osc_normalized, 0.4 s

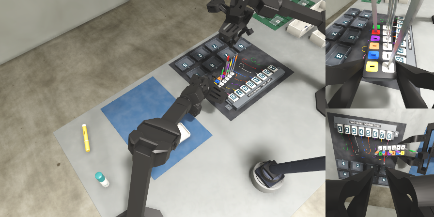R 404 -134 250, 7 -4 -100, -30 95 -6, 21. L 367 -62 86, 22 -71 -67, -96 -29 -1, 45. Camera -84 395 888, 50 -23 -83, -51 -86 -7

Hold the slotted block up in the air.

[0.003, -0.001, -0.003, 0.002, -0.003, 0.010, 0.36, -0.017, -0.112, 0.012, 0.004, -0.016, -0.060, -0.04]
